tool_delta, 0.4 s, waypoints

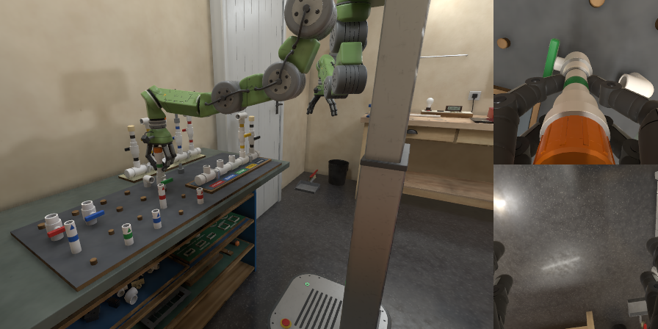R 415 169 1420, 0 100 0, -74 0 67, 126, tips 18 -74 147, 18 74 147, -18 74 147, -18 -74 147. L -329 304 920, 0 100 0, -95 0 30, 16, tips 19 16 146, 18 -16 146, -18 -6 143, -18 8 143. Base. Camera 417, 0 31 95, 100 2 0

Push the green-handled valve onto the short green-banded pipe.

R501499500m500500500 L655486469500500500486t500492497i500512495m500502499r500497499 B500500500
